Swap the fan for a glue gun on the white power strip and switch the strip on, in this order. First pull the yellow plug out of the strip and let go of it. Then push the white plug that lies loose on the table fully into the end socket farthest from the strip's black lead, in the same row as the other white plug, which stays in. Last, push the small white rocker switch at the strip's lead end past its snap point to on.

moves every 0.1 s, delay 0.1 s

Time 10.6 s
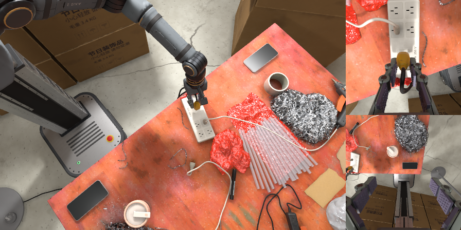C574 R453611212500600500422500437106e384579247 L521734328509596474405500468025e453648387

hold
L508498505495499498500
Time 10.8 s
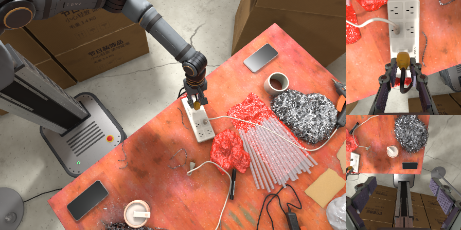C574 R453611212500600500422500437106e384579247 L520734328509596474405500468025e453648387

L519497511490497496500
L531497518485496494500
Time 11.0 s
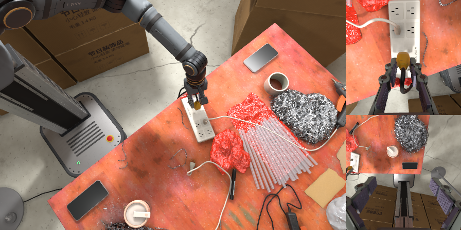C574 R453611211500600500422500437106e384579247 L523734329510595470406500467025e454647387

L536498521482495493500
L534505520483495492500
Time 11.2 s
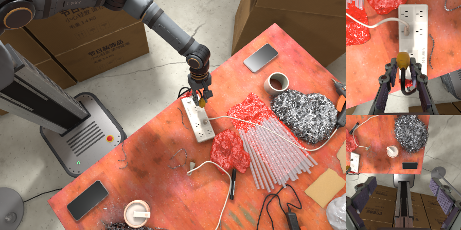C574 R453611212500600500422500437106e384579247 L529733333514591461407499464025e454646387

L527512516485496493500
L517520510489497494500
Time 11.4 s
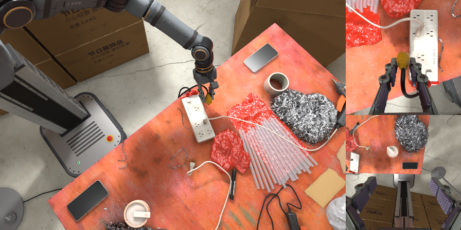C574 R453611212500600500422500437106e384579247 L535735336519586453408499462025e454649385

L509524505492497496500
L503527503495498497500
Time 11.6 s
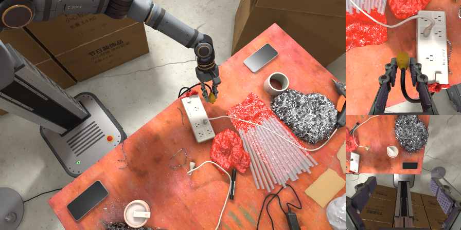C574 R453611212500600500422500437106e384579247 L537739337522583448408499461025e454653381

L501524501496498497500
L499517501
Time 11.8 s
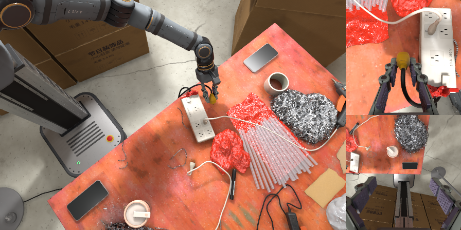C574 R453611211500600500422500437106e384580247 L538744337523581446408499460025e454656376

hold
hold
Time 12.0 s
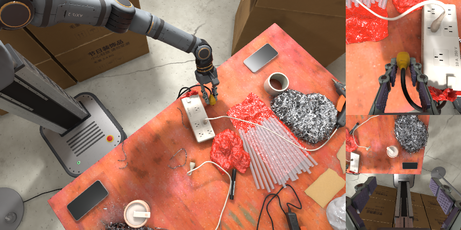C574 R453611211500600500422500437106e384579247 L538746337524580445409500459025e454657374

hold
hold
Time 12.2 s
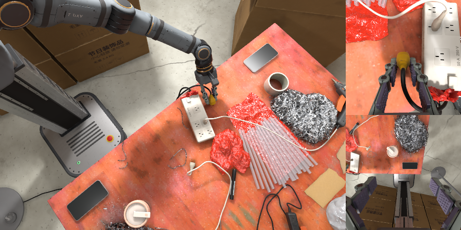C574 R453611212500600500422500437106e384579247 L538746338524580446409500459025e454657374

hold
hold
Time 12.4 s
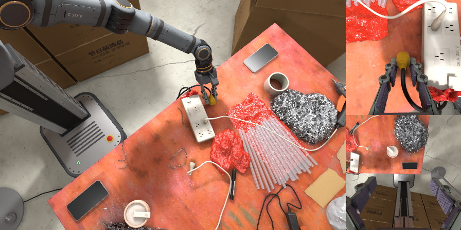C574 R453611212500600500422500437106e384580247 L538746338524580446409500459025e454657374

L498496500
L497496500
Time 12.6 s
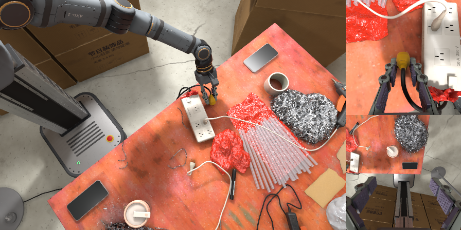C574 R453611212500600500422500437106e384580247 L538746337524580446409500459025e454657374

hold
hold
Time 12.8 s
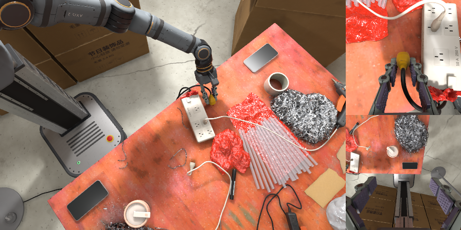C574 R453611212500600500422500437106e384580247 L537746337524580446409500459025e454657375

hold
hold
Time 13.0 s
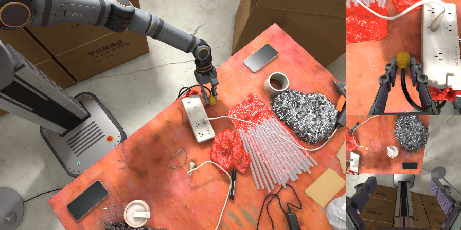C574 R453611212500600500422500437106e384580247 L537746338524580446409500459025e454657375

hold
L498498500499500500517
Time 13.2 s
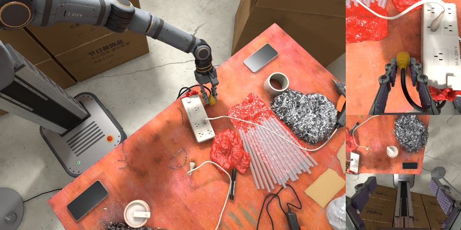C574 R453611212500600500422500437106e384580247 L537746337524580446409500459025e454657375

hold
hold
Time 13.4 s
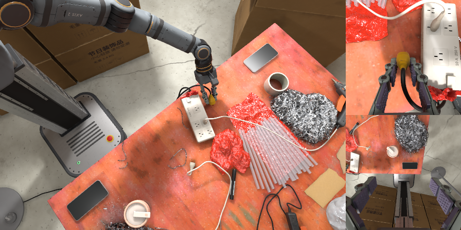C574 R453611212500600500422500437106e384580247 L537746338524580445409500459025e454657375

hold
hold
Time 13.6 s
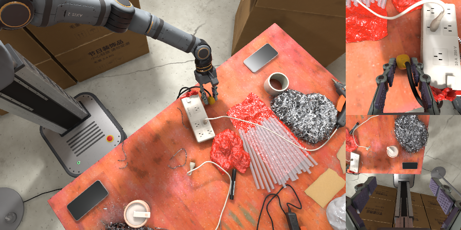C574 R453611212500600500422500437106e384580247 L537746338524580445409500459042e454657375

hold
hold
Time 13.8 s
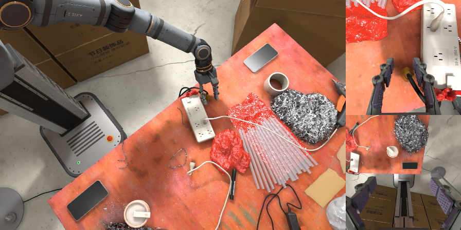C574 R453611212500600500422500437106e384580247 L537746337524580445409500459042e454657375

L501493495
L504486487
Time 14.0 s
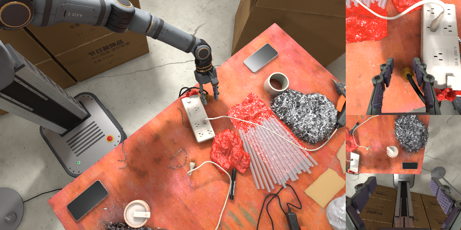C574 R453611212500600500422500437106e384580247 L537746337524580445409499459042e454657375

L507480481
L508478479
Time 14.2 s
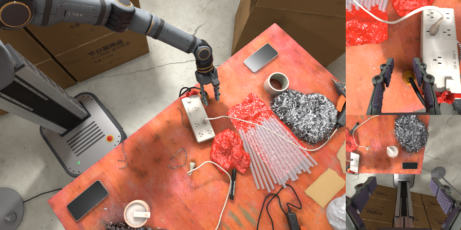C574 R453611212500600500422500437106e384580247 L539743334524580445409500459042e455656375

L506482485
L503488491
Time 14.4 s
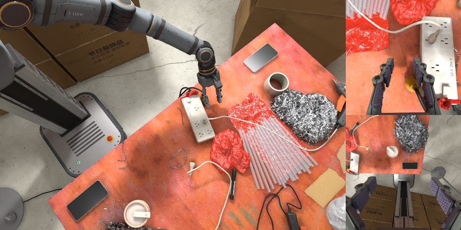C574 R453611211500600500422500437106e384580247 L540739331524580445409500459042e455655375

hold
hold
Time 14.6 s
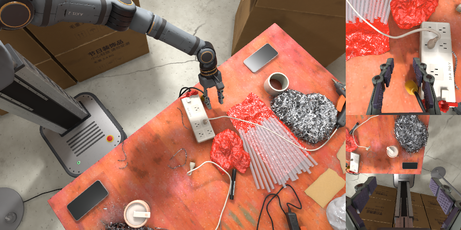C574 R453611211500600500422500437106e384579247 L541739330524580445409500459042e455655376

hold
L499488501
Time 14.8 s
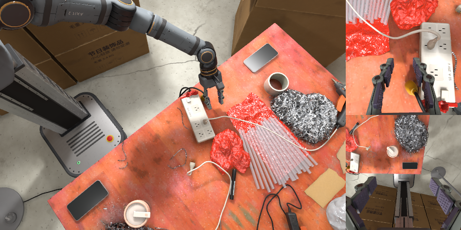C574 R453611212500600500422500437106e384579247 L541738330524580445409500459042e455655376

L498476500
L493463498500502499500
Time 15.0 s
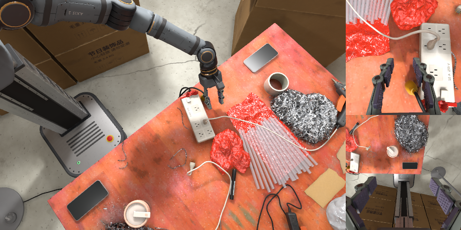C574 R454611211500600500422500437106e384579247 L541736330524580445409500459042e455654378

L485458494500504500500
L470463486500508500500
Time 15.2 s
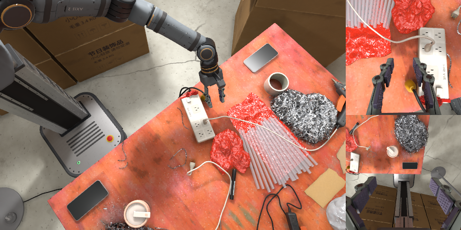C574 R453611212500600500422500437106e384579247 L539729330524580445408500460042e455648384

L456472478499512500500
L446481472499515500500
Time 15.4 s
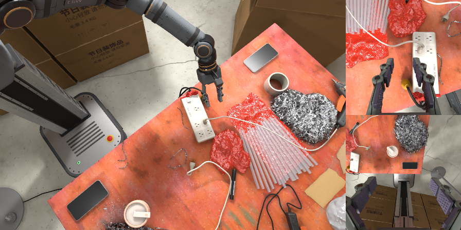C574 R453611212500600500422500437106e384579247 L533724326521580444406500465042e456641390

L443487468499516500497
L447493463499517501500
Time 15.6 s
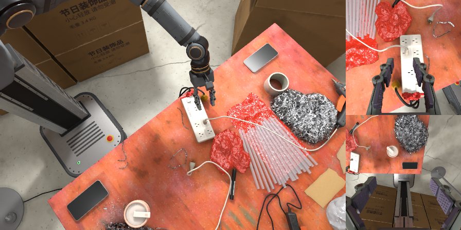C574 R453611212500600500422500437106e384579247 L524722321516580442403501474042e457634394

L454498457500517501500
L469506450501516501500
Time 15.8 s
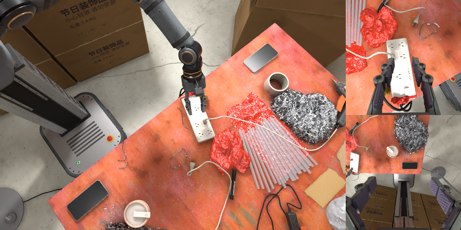C574 R453611211500600500422500437106e384580247 L516721314510580441401500484039e456635394

L484513445502515500500
L499520443503513500500
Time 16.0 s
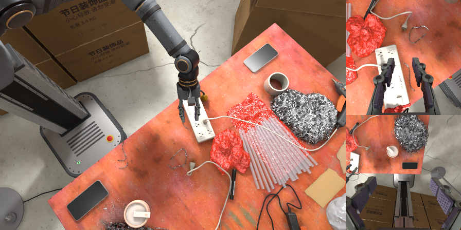C574 R453611212500600500422500437106e384580247 L512723306504580441400500492039e453647389

L507524443504511500500
L510525444504510500500
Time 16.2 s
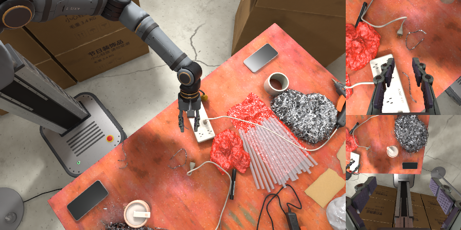C574 R453611212500600500422500437106e384580247 L513728296500581442400500500039e451659377

L510524448504509500500
L508519457503507499500
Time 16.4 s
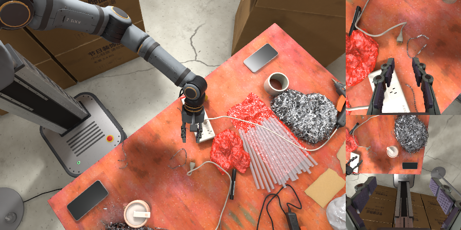C574 R454611211500600500422500437106e384579247 L515732287496583444400499505039e451665362

L506514468503505499500
L504507483
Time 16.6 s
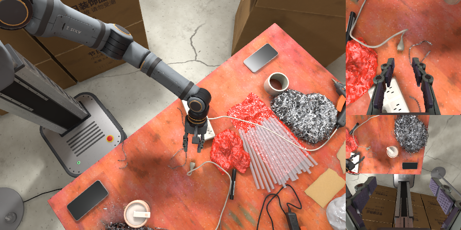C574 R454611211500600500422500437106e384579247 L517735280494583445400499509039e452666353

L501503493501501499500
hold
